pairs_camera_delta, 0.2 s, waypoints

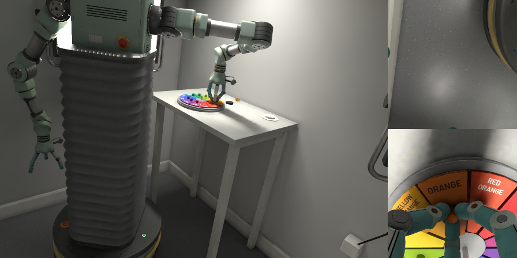R 110 -156 1416, -13 92 38, -91 4 -42, 7, tips 0 -12 146, 10 6 146, -10 6 145. L -794 194 1440, -13 91 38, 99 14 0, 142, tips 0 82 147, 71 -41 147, -71 -41 147. Base. Camera 1288, 13 -91 -38

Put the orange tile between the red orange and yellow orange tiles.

R: position x=-1 y=+4 z=+3 rotation rx=+0.1 ry=+0.0 rz=+0.0 grip=-7 thumb thumb_x=+0 thumb_y=+12 thumb_z=-6 index index_x=-15 index_y=-9 index_z=-9 middle middle_x=+14 middle_y=-9 middle_z=-9 | L: position x=+0 y=+0 z=+0 | base forward=+0 left=+0 turn_left=+0.0
